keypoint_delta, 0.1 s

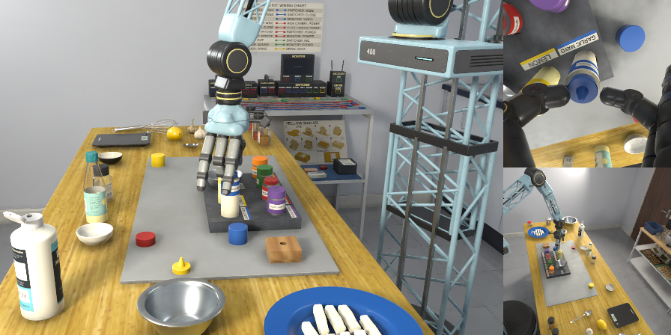R -48 406 1193, 0 100 0, -29 0 -96, 34, tips 0 -32 157, 30 103 173, 0 25 160, -30 105 171. Base. Camera 1455, 1 31 95, 100 -2 0

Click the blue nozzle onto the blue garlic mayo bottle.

R500500500507499524493500477t500484510i500512492m500513505r500515490 B500500500
